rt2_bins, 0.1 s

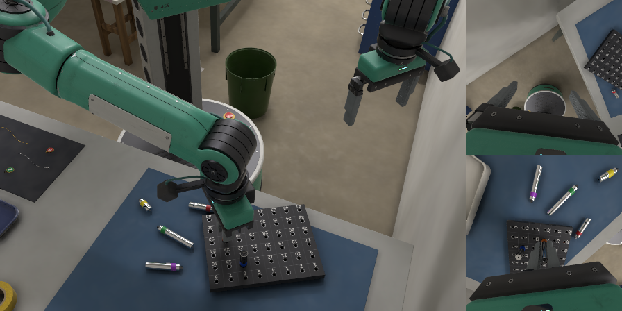R 726 -191 55, 0 0 -100, -100 3 0, 12. L 680 137 180, 0 0 -100, 0 -100 0, 110. Camera 1106 -371 729, -59 30 -75, 44 90 1

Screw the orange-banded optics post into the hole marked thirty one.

0 128 128 128 128 127 82 255 128 128 128 128 128 128 0
